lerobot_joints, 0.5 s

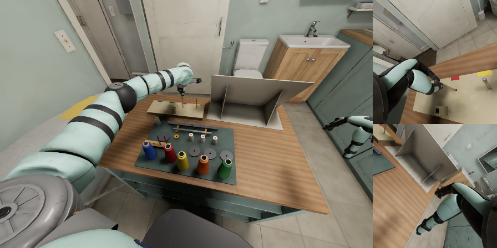R joints 102 95 -91 123 -121 60 -146, 488 -292 233, 0 0 -100, 99 15 0, 81, tips 13 -10 103, 18 89 104, 3 90 105. L joints 85 43 -75 52 78 -84 102, 706 299 123, 0 0 -100, -74 -68 0, 0, tips 13 -32 104, 14 -47 104, 5 -37 56. Torso joints 235. Base. Camera 143 30 558, 61 27 -74, 36 -93 -5
{"right_j1.pos": 101.5, "right_j2.pos": 95.2, "right_j3.pos": -91.5, "right_j4.pos": 123.1, "right_j5.pos": -120.7, "right_j6.pos": 60.4, "right_j7.pos": -146.4, "right_grip.pos": 100, "right_thumb_x.pos": 12.7, "right_thumb_y.pos": -10.4, "right_thumb_z.pos": 103.3, "right_index_x.pos": 17.8, "right_index_y.pos": 89.0, "right_index_z.pos": 104.3, "right_middle_x.pos": 3.4, "right_middle_y.pos": 89.6, "right_middle_z.pos": 105.3, "left_j1.pos": 84.6, "left_j2.pos": 42.8, "left_j3.pos": -74.7, "left_j4.pos": 51.9, "left_j5.pos": 78.1, "left_j6.pos": -84.3, "left_j7.pos": 101.5, "left_grip.pos": 0, "left_thumb_x.pos": 13.1, "left_thumb_y.pos": -31.8, "left_thumb_z.pos": 103.7, "left_index_x.pos": 13.6, "left_index_y.pos": -47.0, "left_index_z.pos": 104.4, "left_middle_x.pos": 5.5, "left_middle_y.pos": -36.8, "left_middle_z.pos": 55.5, "t1.pos": 234.8, "forward.pos": 0.0, "left.pos": 0.0, "turn_left.pos": 0.0}

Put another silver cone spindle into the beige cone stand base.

{"right_j1.pos": 101.2, "right_j2.pos": 95.0, "right_j3.pos": -91.6, "right_j4.pos": 123.0, "right_j5.pos": -120.9, "right_j6.pos": 60.1, "right_j7.pos": -146.1, "right_grip.pos": 100, "right_thumb_x.pos": 12.6, "right_thumb_y.pos": -10.3, "right_thumb_z.pos": 103.3, "right_index_x.pos": 17.8, "right_index_y.pos": 89.0, "right_index_z.pos": 104.3, "right_middle_x.pos": 3.4, "right_middle_y.pos": 89.6, "right_middle_z.pos": 105.3, "left_j1.pos": 84.5, "left_j2.pos": 42.4, "left_j3.pos": -76.6, "left_j4.pos": 51.2, "left_j5.pos": 78.4, "left_j6.pos": -82.5, "left_j7.pos": 101.6, "left_grip.pos": 0, "left_thumb_x.pos": 13.7, "left_thumb_y.pos": -34.6, "left_thumb_z.pos": 102.8, "left_index_x.pos": 13.3, "left_index_y.pos": -45.1, "left_index_z.pos": 103.7, "left_middle_x.pos": 5.4, "left_middle_y.pos": -36.7, "left_middle_z.pos": 55.4, "t1.pos": 236.5, "forward.pos": 0.1, "left.pos": 0.0, "turn_left.pos": 0.0}
